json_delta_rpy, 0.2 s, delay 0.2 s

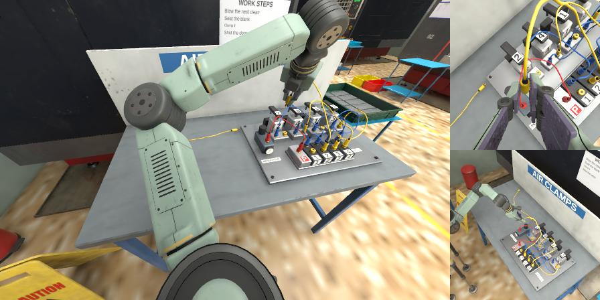R 721 -263 262, 52 -22 -82, -57 -81 -15, 12. Base. Head -4 44. Camera 238 -5 490, 72 -5 -69, -7 -100 0

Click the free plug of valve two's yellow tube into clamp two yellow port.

{"arm": {"position": {"x": 12.0, "y": -14.1, "z": -35.0}, "rotation": {"roll": -4.8, "pitch": -4.0, "yaw": 3.4}, "grip": 0.00}}
